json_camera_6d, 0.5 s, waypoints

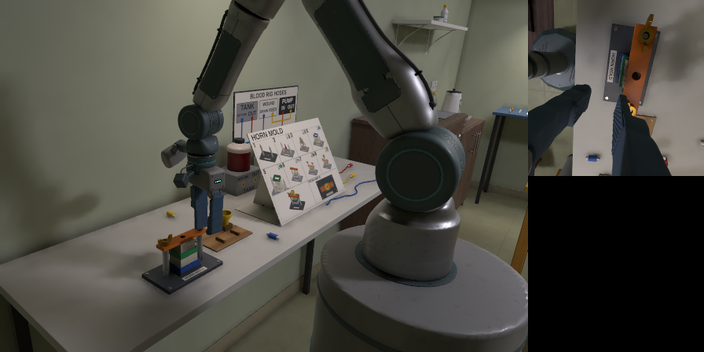R -146 113 942, -4 94 33, -69 -27 68, 36. Base. Camera 542, 5 -94 -33
{"arm": {"position": [-0.146, 0.113, 0.942], "rotation": [-0.726, 0.199, -0.658, -0.687, -0.265, 0.677], "gripper": 0.036}, "base": [0.000, 0.000, 0.000]}

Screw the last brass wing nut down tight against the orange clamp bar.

{"arm": {"position": [-0.177, 0.105, 0.965], "rotation": [-0.779, 0.173, -0.603, -0.626, -0.272, 0.731], "gripper": 0.036}, "base": [0.000, 0.000, 0.000]}
